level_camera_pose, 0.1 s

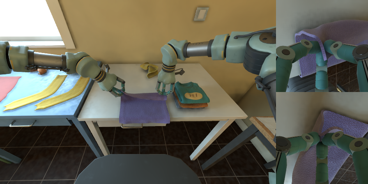R 144 418 467, 0 100 1, -17 1 -99, 3, tips 0 -12 145, 7 4 144, -7 4 144. L -91 398 454, 47 83 30, 70 -56 44, 3, tips 0 11 145, 7 -5 145, -8 -5 145. Base. Head 0 41. Camera 1305, 0 66 75, 100 0 0
R536605367500600501483501401003t500500500i500500500m500500500 L477599364547583530570444544003t500500500i500500500m500500500 B500500500 E500500

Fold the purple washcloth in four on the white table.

R536606363500600500483500402000t500510495i489494494m510494494 L478602358551580533567440544000t500495498i493504496m508505495
